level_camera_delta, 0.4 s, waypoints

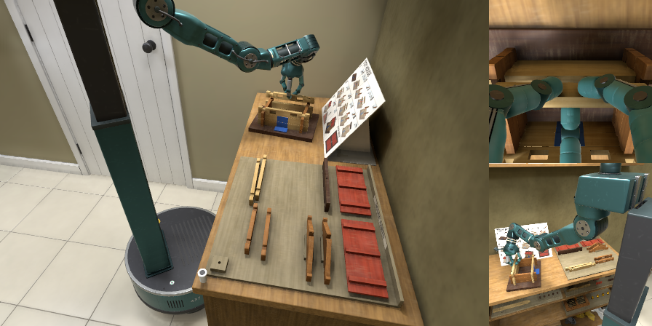R 204 580 1228, 2 100 5, 66 2 -75, 17, tips 0 -17 152, 15 8 152, -14 8 151. Base. Camera 704, 0 62 78, 100 0 0

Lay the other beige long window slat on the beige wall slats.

R500512500500500500485t500502499i496498498m507495496 B500500500
